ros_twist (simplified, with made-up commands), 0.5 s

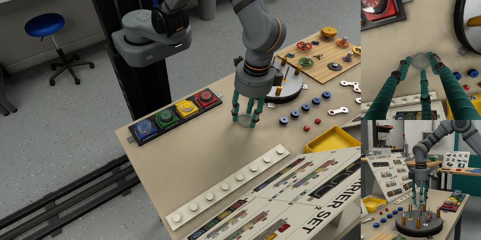R 572 111 22, -1 1 -100, -50 86 1, 50. Base. Camera 906 -279 616, -58 27 -77, 51 86 -8

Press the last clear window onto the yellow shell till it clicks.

twist: {linear: {x: -0.072, y: -0.065, z: 0.074}, angular: {x: 0.00, y: 0.00, z: 0.00}}
gripper: {position: 0.041}
cmd_vel: {linear: {x: 0.000, y: 0.000}, angular: {z: 0.000}}
